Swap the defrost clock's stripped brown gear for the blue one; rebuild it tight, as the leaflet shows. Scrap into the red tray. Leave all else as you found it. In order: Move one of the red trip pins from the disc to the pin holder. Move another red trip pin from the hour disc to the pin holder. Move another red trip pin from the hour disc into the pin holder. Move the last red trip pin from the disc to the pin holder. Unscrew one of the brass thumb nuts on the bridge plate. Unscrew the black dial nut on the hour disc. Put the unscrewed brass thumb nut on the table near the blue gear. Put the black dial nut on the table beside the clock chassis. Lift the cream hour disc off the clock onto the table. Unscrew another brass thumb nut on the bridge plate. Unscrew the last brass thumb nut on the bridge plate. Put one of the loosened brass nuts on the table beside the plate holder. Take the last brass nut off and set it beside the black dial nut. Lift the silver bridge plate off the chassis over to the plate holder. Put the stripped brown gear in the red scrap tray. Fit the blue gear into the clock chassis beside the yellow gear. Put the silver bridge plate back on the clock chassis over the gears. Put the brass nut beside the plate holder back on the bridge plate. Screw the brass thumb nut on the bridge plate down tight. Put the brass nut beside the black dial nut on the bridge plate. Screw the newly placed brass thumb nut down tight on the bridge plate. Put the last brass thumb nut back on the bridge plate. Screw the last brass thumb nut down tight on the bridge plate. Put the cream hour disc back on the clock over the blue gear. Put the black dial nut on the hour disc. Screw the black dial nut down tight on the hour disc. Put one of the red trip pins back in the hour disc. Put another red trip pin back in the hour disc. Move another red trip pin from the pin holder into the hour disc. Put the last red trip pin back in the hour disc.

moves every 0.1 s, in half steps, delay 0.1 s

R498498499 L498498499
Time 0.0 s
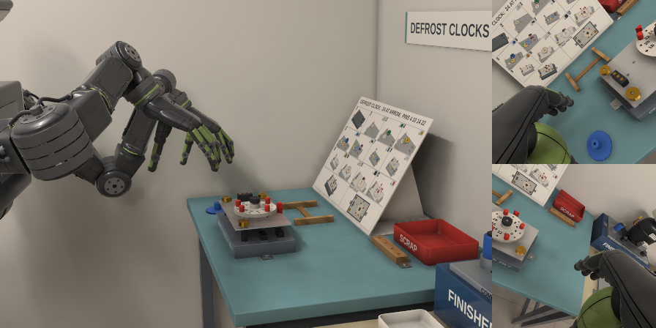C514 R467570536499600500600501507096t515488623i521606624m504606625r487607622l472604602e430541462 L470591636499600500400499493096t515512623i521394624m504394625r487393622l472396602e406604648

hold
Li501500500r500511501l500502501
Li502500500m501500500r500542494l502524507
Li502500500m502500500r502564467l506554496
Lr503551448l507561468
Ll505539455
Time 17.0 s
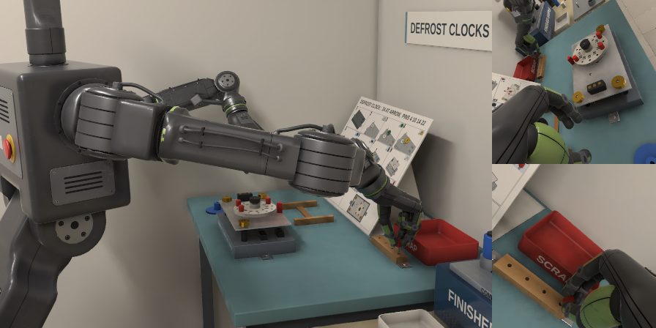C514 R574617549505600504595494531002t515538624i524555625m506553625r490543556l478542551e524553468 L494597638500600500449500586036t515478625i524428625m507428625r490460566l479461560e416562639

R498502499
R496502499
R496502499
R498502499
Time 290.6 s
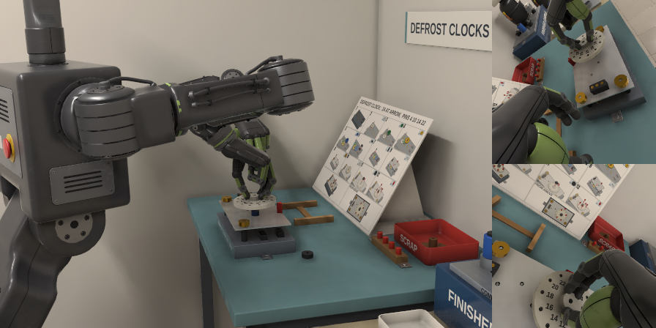C514 R500600584504600501600496509015t514530624i523560625m506561626r490543556l478542551e515532520 L496596639500600500453499588048t515484624i523422626m506422625r490459566l478461560e419559638

L499498498500498500500
Rt503517495
hold
hold
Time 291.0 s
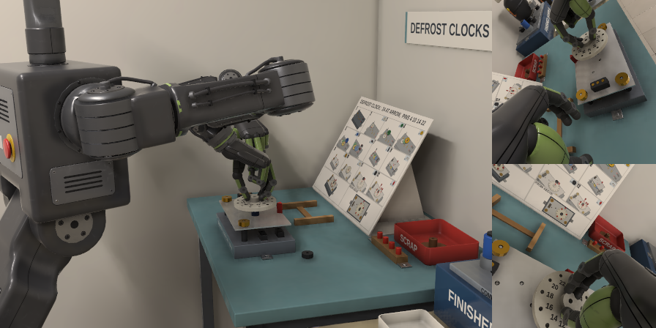C514 R501601583503600501600497509016t515530624i523561625m506561626r490543556l478542551e515532520 L496596640500600500450500587048t515484624i523422626m506422625r490459566l478461560e418559638

hold
hold
L499496496
hold
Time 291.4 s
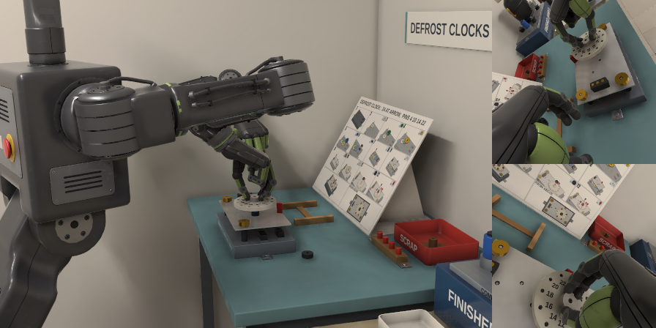C514 R501600583503600501600497509015t515531624i523561625m506561626r490543556l478542551e515532520 L496596640500600500451500587048t515484624i523422626m506422625r490459566l478461560e418559638

hold
L499498496
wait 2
R499504498
R499512498
R501516498
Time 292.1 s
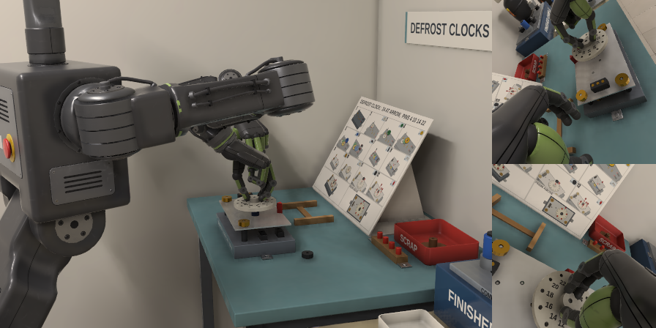C514 R501602583503600501600497509015t515531624i523561625m506561626r490543556l478542551e515533520 L496596639500600500451500587048t515484624i523422626m506422625r490459566l478461560e418559638

R501516498
R499510498
Rt501516495i500494498m500491496
hold
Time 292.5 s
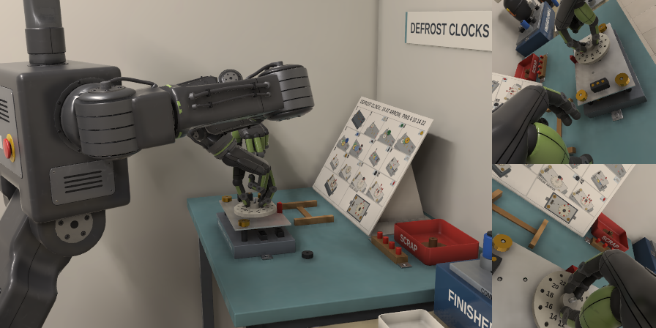C514 R501604584503600501600497509015t515531624i523561625m506561626r490543556l478542551e515534521 L496596639500600500451500587048t515484624i523422626m506422625r490459566l478461560e418559638

hold
Rt500510497i499496499m499495498
Rt500502500i499499500m500499500
Rt500498500i499502500m500502500
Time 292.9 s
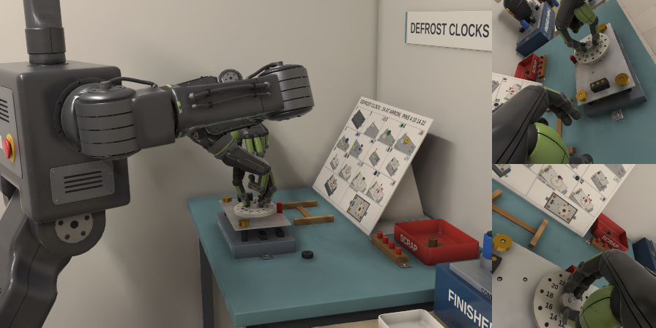C514 R501604584503600501600497509016t515530624i524561625m506562626r490543556l478542551e514534521 L496596639500600500451500587048t515484624i523422626m506422625r490459566l478461560e418559638

R501500498t500496500i500504500m500504500
Rt500494500i500506500m500508500r500499501l500499501
R499496498500498500500t500494500i500506500r500499502l500500503
R499484498t501494500r500498506l500499504
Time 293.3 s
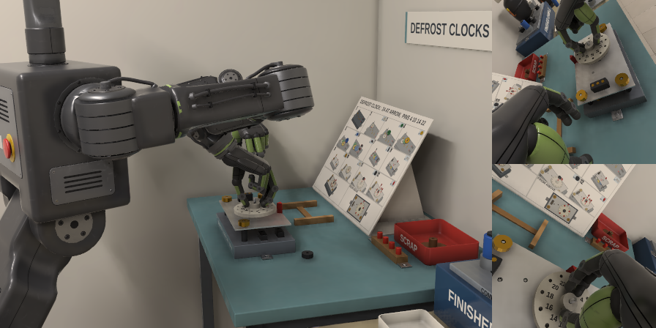C514 R501604584503600501600497509026t515526624i524566625m506568626r490542556l478541552e515534521 L496596639500600500451500587048t515484624i523422626m506422625r490459566l478461560e418559638

R502470494t500498500m500501499r500499504l501497504
R510462486500494500500t500501500m500499499r500499507l501498505
R520464475500484500500r500499505
R534476462499474502500r500499503
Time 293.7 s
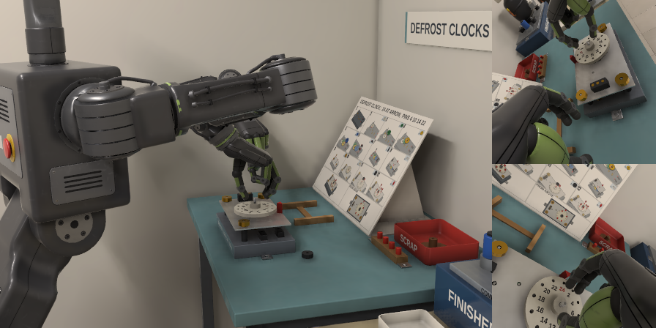C514 R502599582503600501599497513031t515523624i523569625m506570625r490541563l478539557e516531518 L496596639500600500451500587048t515484624i523422626m506422625r490459566l478461560e418559638

R544490453499468502500r500500502l500500501
R549496448499464502500
R549498448498464501500
R549498450498464501500l501500501
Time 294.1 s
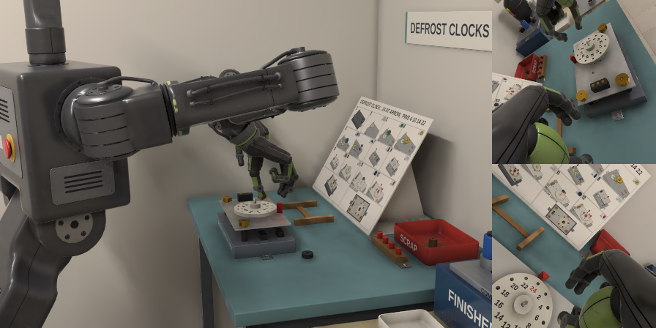C514 R512597572502600501593498537030t515524624i523569625m506569625r490540566l478539559e522527501 L496596639500600500451500587048t515484624i523422626m506422625r490459566l478461560e418559638

R548500452499464502500
R545502453500464500500
R540506456500466500500
R536524463499472502500
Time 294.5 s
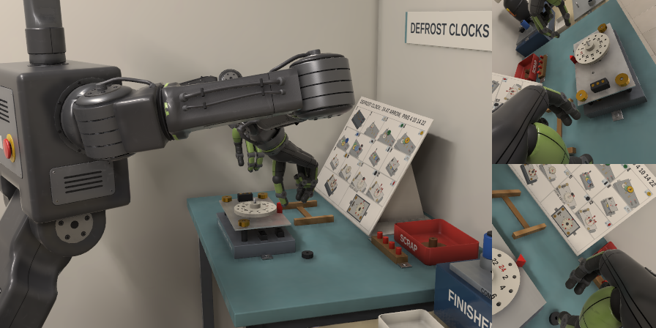C514 R522597562501600500580499561030t515524624i523569625m506569625r490540566l479539560e525527479 L496596639500600500451500587048t515484624i523422626m506422625r490459566l478461560e418559638

R531544467499478502500
R518568480
R507578492
R501566498
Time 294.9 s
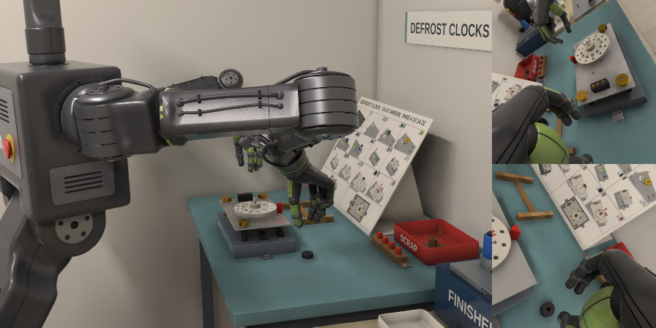C514 R528611557499600500571500570030t515524624i523569625m506569625r490540566l479539560e525535469 L496596639500600501451500587048t515484624i523422626m506422625r490459566l478461560e418559638

R498542499
R498520499
hold
hold
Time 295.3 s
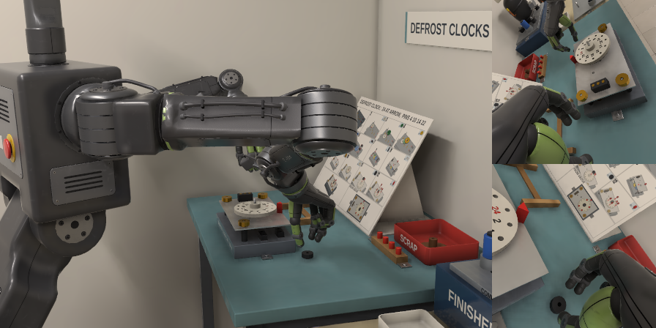C514 R528617557500600500571500570030t515524624i523569625m506569625r490540566l479539560e526539470 L496596639500600501451500587048t515484624i523422626m506422625r490459566l478461560e418559638

hold
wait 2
R498496501
hold
hold
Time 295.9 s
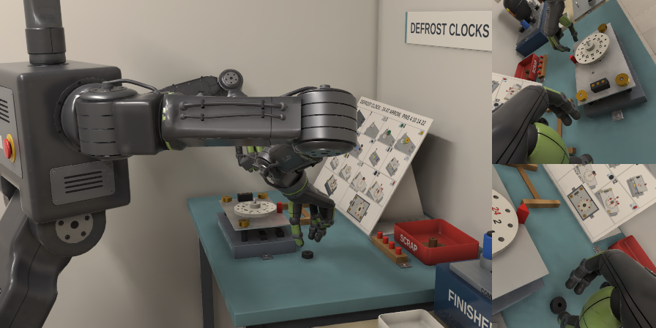C514 R528617557500600500571500570030t515524624i523569625m506569625r490540566l479539560e526539470 L496596639500600501451500587048t515484624i523422626m506422625r490459566l478461560e418559638

hold
R499514498
R499530498
R499536498500498500500
R498532499
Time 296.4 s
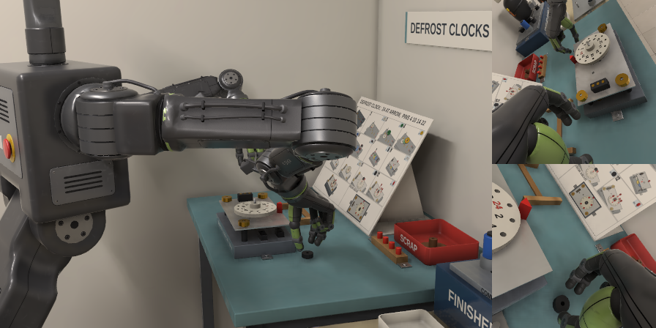C514 R528620557500600500571500570030t515524624i523569625m506569625r490540566l479539560e526541470 L496596639500600501451500587048t515484624i523422626m506422625r490459566l478461560e418559638

R498518499501500498500
R499506498t500504500i500497500m500496500e500500506
R499500498500498500500
Rt500504500i500497500m500496500
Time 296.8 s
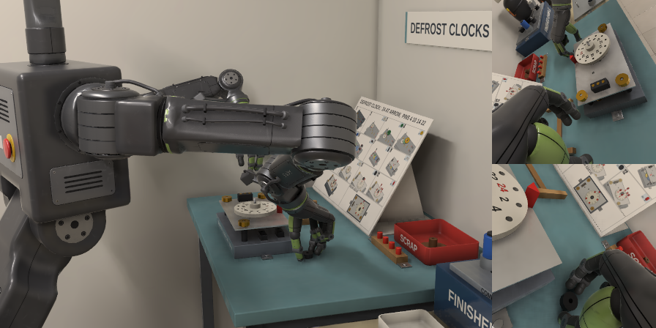C514 R528625557500600500571500571027t515525624i523568625m506567625r490540566l479539560e526543472 L496595639500600501451500587048t515484624i523422626m506422625r490459566l478461560e418558638

R498500499500498500500t500504500i500497500m500495500
R498500499500496500500t500504500i500497500
Rt500505500i500497500m500495500
R501502498501498498500t501500500i500497500m500501500
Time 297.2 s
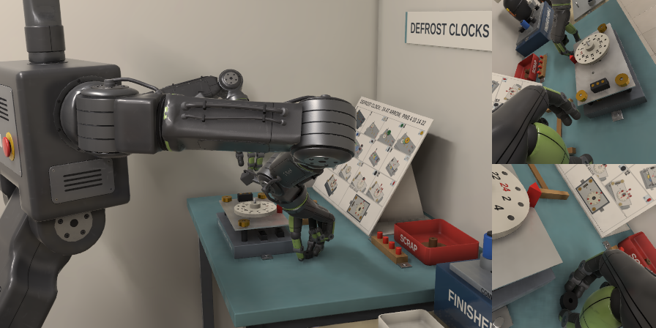C514 R527625557499600500569500572021t515528624i523564625m506563625r490540566l479539560e526542471 L496596639500600500451500587048t515484624i523422626m506422625r490459566l478461560e418559638

R501502498501496498500i500496501m500501500
R499502498t500501500
R499502498500498500500t500507498i500500499m500497499r500500499
R499502498500496500500t500513497i499497498m500494498r500500497l500500498
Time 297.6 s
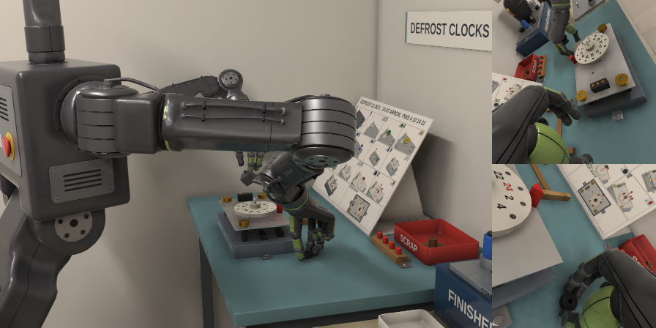C514 R528625557500600500567500574021t515527625i524562626m506563625r490540566l479539560e526542471 L496596639500600500451500587048t515484624i523422626m506422625r490459566l478461560e418558638

Rt501519495i499494497m499491497
Ri499492498r500500497l501500497
Ri499492497r500500497
Rr500500497l501500497
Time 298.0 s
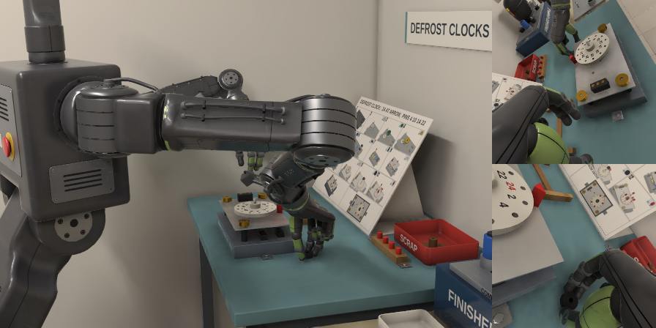C514 R527625557500600500566500575017t515530624i524562625m506561625r490540563l479539557e526542471 L496596639500600501451500587048t515484624i523422626m506422625r490459566l478461560e418558638

R501498498m500492497r500500497
R499486498t501517495r500500497l500500498
R499468498l500500498
R499440498r500501497l500500498
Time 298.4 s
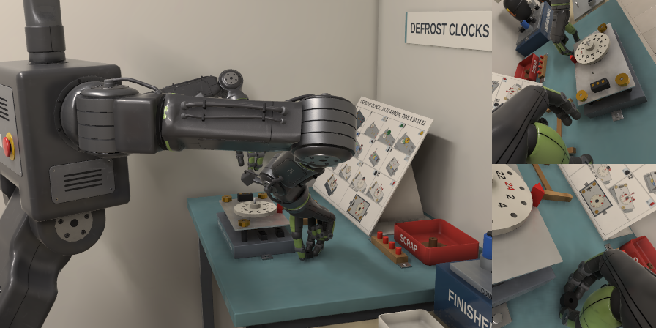C514 R528624557500600500566500575017t515530624i524562625m506561625r490540560l479539555e526541471 L496596639500600500451500587048t515484624i523422626m506422625r490459566l478461560e418559638

R497416497
R494402500l500501498
R489400507
R471418527498504499500r499501499e498448527
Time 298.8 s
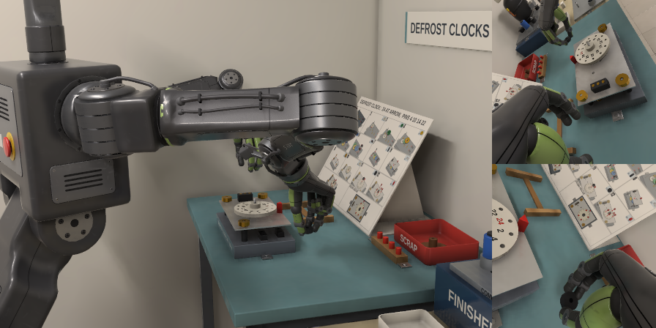C514 R527605557500600500566500575017t515530624i524562625m506561625r490541557l479540552e525530467 L496596639500600501451500587048t515484624i523422626m506422625r490459566l478461560e418559638

R448440549500506500500
R432468565500508500500r499501499l500501499
R426488572500508500500
R427500568500508500500
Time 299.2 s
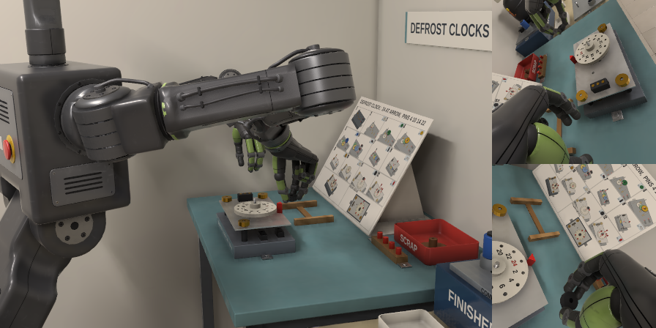C514 R518595566500600501569499572017t515530624i524562625m506561625r490542556l478541551e525525478 L496596639500600501451500587048t515484624i523422626m506422625r490459566l478461560e418559638

R436498560500506500500
R451498544500504500500
R467498528
R484498512502502501500
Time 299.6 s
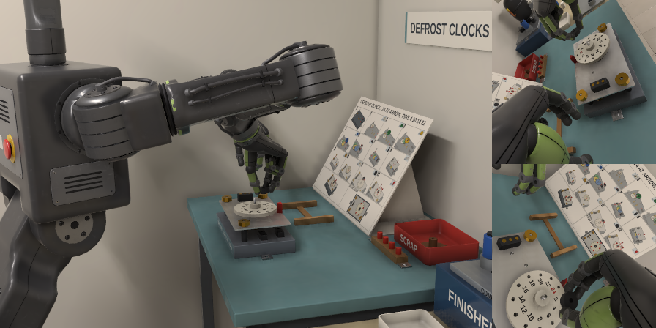C514 R505595580500600500572500569017t515530624i524562625m506561625r490542556l478541551e523525498 L496596639500600500451500587048t515484624i523422626m506422625r490459566l478461560e418559638

hold
R501498496
hold
hold
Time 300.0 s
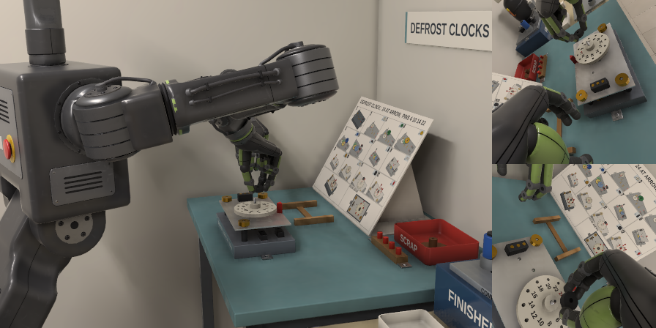C514 R503595582500600500573500568017t515530624i524562625m506561625r490542556l478541551e522525500 L496596639500600500451500587048t515484624i523422626m506422625r490459566l478461560e418559639

hold
hold
R499500496
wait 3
R489508507493500494500
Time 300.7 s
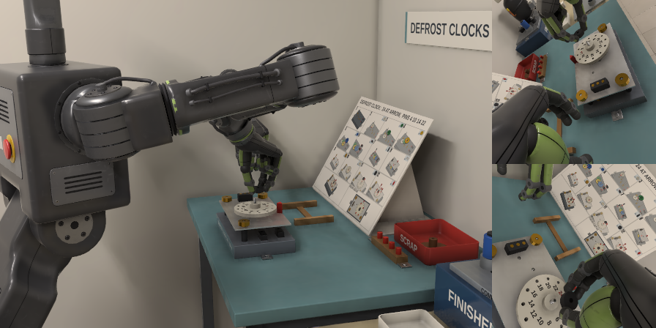C514 R503595581500600500573500568017t515530624i524562625m506561625r490542556l478541551e522525500 L496596639500600500451500587048t515484624i523422626m506422625r490459566l478461560e418559638

R483516516486500490500
R486516512
R493510502
R499508496
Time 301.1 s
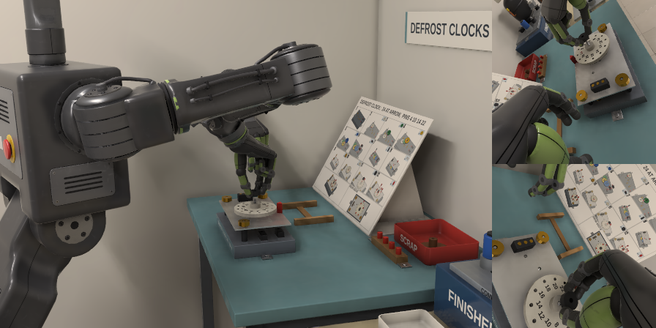C514 R501598584504600494573501568017t515530624i524562625m506561625r490542556l478541551e520525507 L496596639500600500451500587048t515484624i523422626m506422625r490459566l478461560e418559638

R501508496t501516495m500491496r500501500l500501500
R501508496
R499506498
R498504499
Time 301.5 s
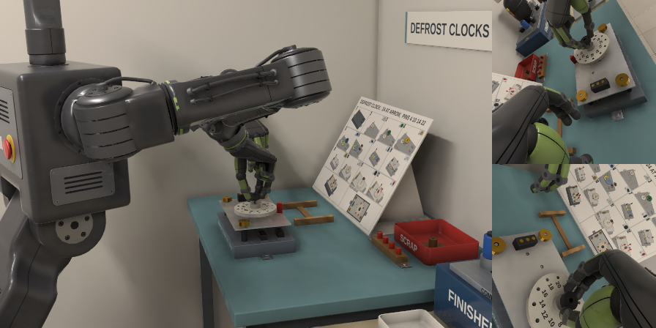C514 R501600583504600494573501568017t515530624i524562625m506561625r490543556l478542551e520527508 L496596639500600501451500587048t515484624i523422626m506422625r490459566l478461560e418559638

R499500498
hold
hold
R499498498500502500500t501512497i499494499m500494498
Rt500504499i500498499m500498499
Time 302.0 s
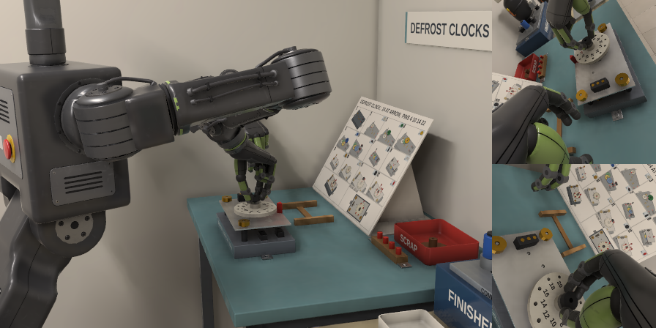C514 R501601583504600494573501568016t515530624i524562625m506561625r490543556l478542551e520527508 L496596639500600500451500587048t515484624i523422626m506422625r490459566l478461560e418559638

R499498498500502500500t500499500i500501500m500501500
R499496498500504500500t500497500i500503500m500503500
R499496498500504500500t500495500i500505500m500505500
R504496495t500492500i500509500m500510500r500499502l501498503
